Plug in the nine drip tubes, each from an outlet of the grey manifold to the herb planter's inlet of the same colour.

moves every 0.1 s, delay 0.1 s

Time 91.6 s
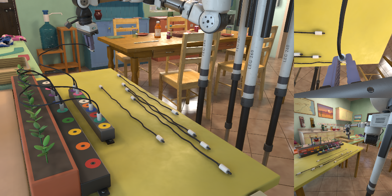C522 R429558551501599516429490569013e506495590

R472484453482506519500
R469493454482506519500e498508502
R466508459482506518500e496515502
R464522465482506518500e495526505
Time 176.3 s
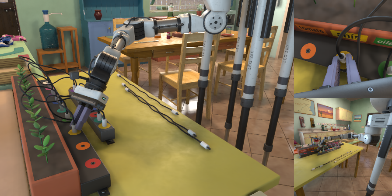C522 R447595417463575445417501556014e487533537

hold
R500500500500500500510
hold
hold
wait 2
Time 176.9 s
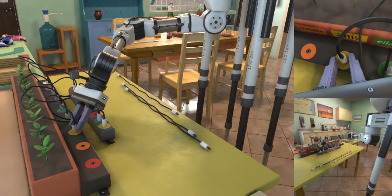C522 R447595417463575445417501556023e487533537

R501498502
R503494505
R506488509
R510482514
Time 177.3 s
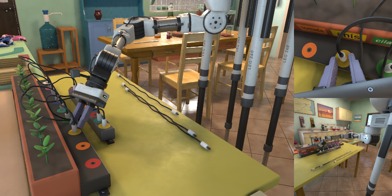C522 R449592419463575445417501556023e487532540

R512478517501500500500
R513476517502499500500e499480518
R513476517504498500497
R513476518507496499509
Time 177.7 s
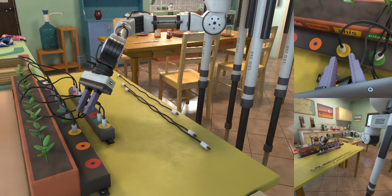C522 R454582427463576447417499555024e487525547

R513477522511494499500
R514482528515492499500
R516489535520490499500e503469506
R516496543524488499500e504469506
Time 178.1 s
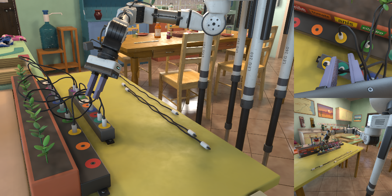C522 R460575438469586460411489544023e488513552

R516502547527486498500e505471504
R516506549528486498500
R515505550529486498500
R514504555530487499500
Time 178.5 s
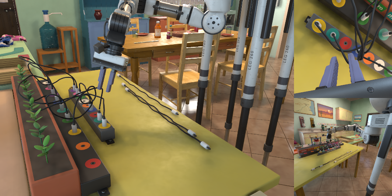C522 R466577457477597491404478517023e490503553

R516503554529486499500e505479496
R515509549529486499500
R514512547529486499500e500498495
R514511548528486499500e498505496
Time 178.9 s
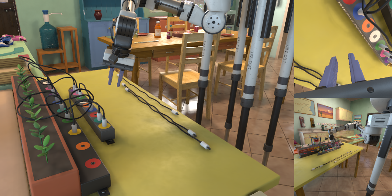C522 R472580480475593526403478487023e491497552

R515511548528486499500
R515512548528486499500
R515515549528486499500
R515515551526487499500e500499493
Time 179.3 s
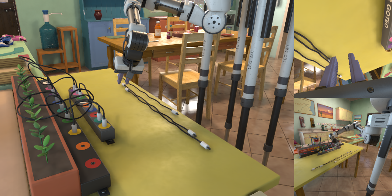C522 R478585501468577555409490460023e491498549

R515515550519490499500e501499501
R514515547512494500500
R511512536506497500500
R507508523
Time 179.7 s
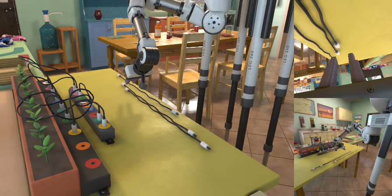C522 R484591520461565565414500450023e491498553

R503504511
hold
R500501500
hold
hold
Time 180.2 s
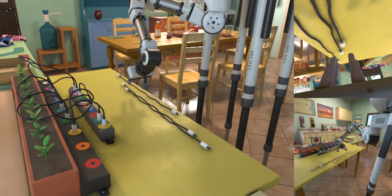C522 R485592523462565565414500450023e491498555

hold
R497504505500500500496
R494510511
R490517518
R488521521
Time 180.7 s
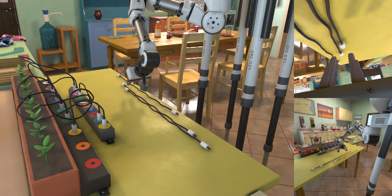C522 R482596527462565566414500450023e491500558

R489521520e500508509
R492519514500500500500
R495514509
R497508505
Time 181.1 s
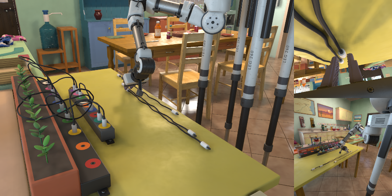C522 R479604534462565566414500450019e491503561

R499503502
R500501500
R500501500500500500481
hold
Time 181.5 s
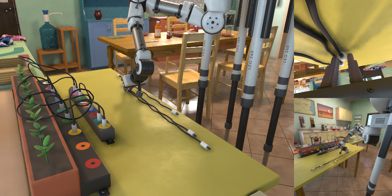C522 R478605534462565566414500450019e491504561

hold
hold
hold
hold
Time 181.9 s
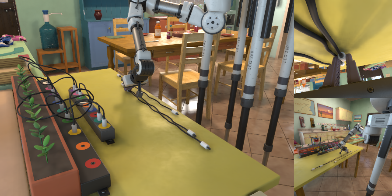C522 R478605534462565566413500450013e491504561

hold
hold
R500495498
R499488493499500500500
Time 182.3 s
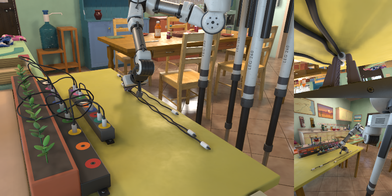C522 R478604534462565566414500450013e491504561

R497479481496503501500
R496473468491506502500
R495474460484511503500
R494479459477515504500e505490509
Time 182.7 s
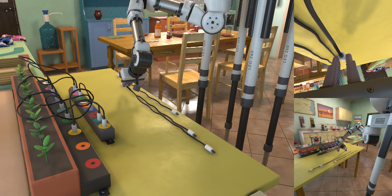C522 R477594522466572560410492458013e492499561

R493484461474517505500
R493486462473517506500
R493489462472518505500
R493490462472518505500
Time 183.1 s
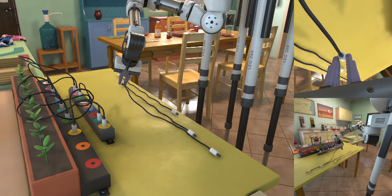C522 R474588505473589536404474490013e494499567

R493491462473517505500
R493492462473517506500e502511513
R492493462473518506500e501513512
R492493462473518505500e500517511
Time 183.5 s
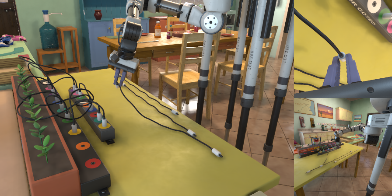C522 R471584489471596506408470527013e494504573

R491495461473517505500e499520510
R491496460473517506500
R490497460472518506500
R489498460472517506500
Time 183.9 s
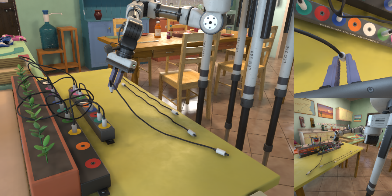C522 R468582472462590477422482559013e493514575

R487501458474516506500
R485504456478514505500
R484507460485510503500e492527474
R484510468492505502500
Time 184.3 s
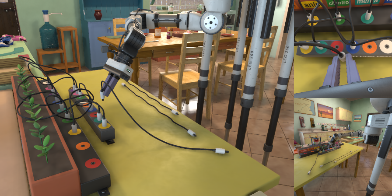C522 R462583454451577460436499577013e491528569

R488509479
R492508489
R496505496
hold
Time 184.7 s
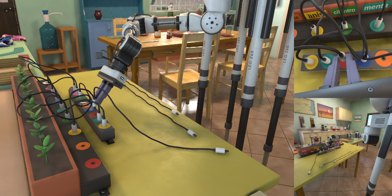C522 R458587448450576459437501578013e489532563

R500500500
hold
hold
R500504500
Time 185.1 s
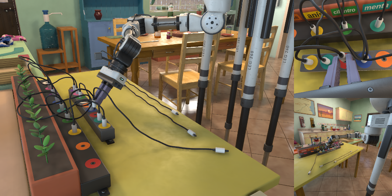C522 R458587448450576459437501578013e489532563

R500508500
R500510500500501500500
R500509500
R500508500
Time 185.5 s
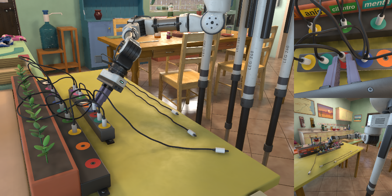C522 R458590448449576459438501578013e489534563

R500508500
R500510500e500502498
R500512500
R499515500
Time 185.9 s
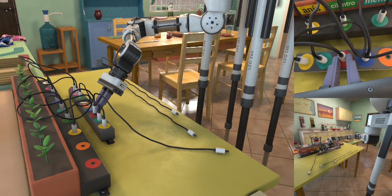C522 R458593448448575458438501578013e490535562

R499518500
R499520500
R499522500
R499523500
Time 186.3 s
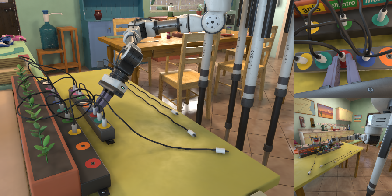C522 R458595448447573457438501578014e490538563

R500520500
hold
R500517500
R500508500
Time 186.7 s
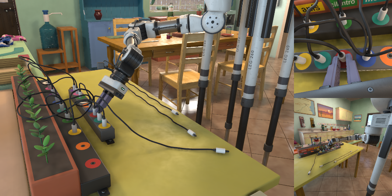C522 R458595448447573457438501578013e490539563

R500499500e498491498
R500496500e498491497
Re499494499
hold
